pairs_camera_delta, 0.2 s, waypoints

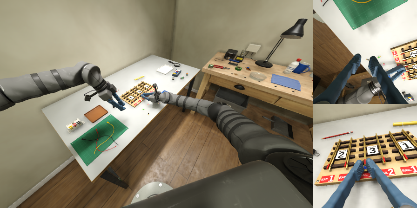R -110 -74 894, -75 -13 65, 58 -59 56, 6. L -207 14 627, 33 58 74, -25 -70 67, 19. Camera 627, 0 -69 -72

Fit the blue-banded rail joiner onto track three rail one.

R: position x=-6 y=-3 z=+1 rotation rx=+0.1 ry=-0.1 rz=+0.2 grip=-6 | L: position x=+0 y=+0 z=+0
